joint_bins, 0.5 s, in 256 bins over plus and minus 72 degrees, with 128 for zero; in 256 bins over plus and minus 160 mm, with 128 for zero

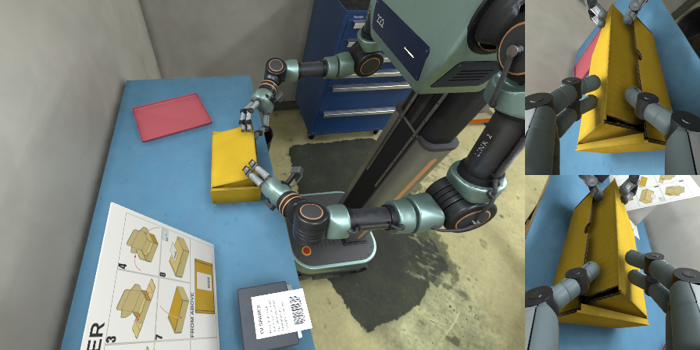R joints -18 6 106 76 -62 -48, 413 -68 103, 42 85 -32, 62 -2 78, 27, tips 0 -22 145, 12 21 146, -12 23 147. L joints -15 11 103 81 -65 -49, 420 88 104, 37 -87 -32, -62 3 -78, 26, tips 0 22 146, 12 -20 146, -12 -23 147. Torso joints 783. Base. Camera 495 501 662, -13 -58 -81, -99 14 6

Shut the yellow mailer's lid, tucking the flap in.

134 129 130 116 114 148 51 128 128 128 128 128 128 128 130 129 134 129 130 117 115 147 49 128 128 128 128 128 128 128 127 129 128 128 128 128
